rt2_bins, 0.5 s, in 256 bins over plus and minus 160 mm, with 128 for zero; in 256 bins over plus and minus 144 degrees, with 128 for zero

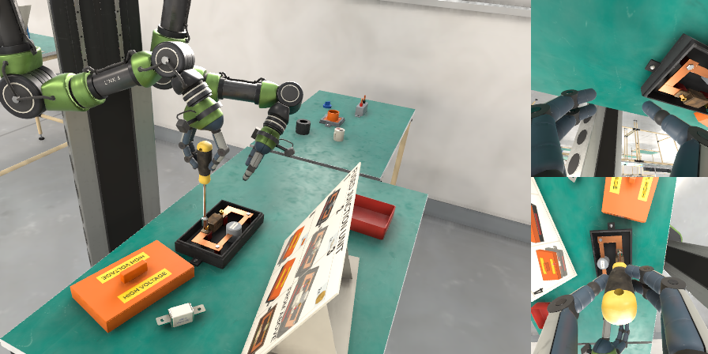R 345 127 229, 1 -1 -100, -78 -62 0, 22, tips 0 -21 145, 12 16 146, -12 20 145. L 217 311 102, -26 -31 -91, 78 -63 0, 60, tips 0 39 137, 12 -38 139, -12 -38 139. Base. Camera 1154 -188 685, -75 44 -49, 48 87 6

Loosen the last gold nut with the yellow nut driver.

0 125 128 128 128 128 74 240 128 128 128 128 128 128 128 128 128 128 128 128 128 128 128 135 128 128 128 128 128 128 128 128 128 128 128 128
